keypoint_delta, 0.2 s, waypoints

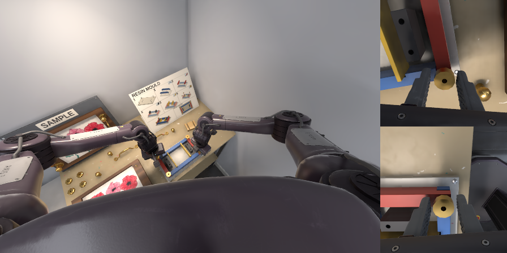R 57 730 269, 0 100 0, 67 0 -75, 34. L -189 728 230, 0 100 0, -93 0 -36, 34. Base. Camera 791, 0 86 52, 100 0 0

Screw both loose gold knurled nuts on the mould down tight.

R500499501485501478514501520 L500500500514500479484500522 B500500500
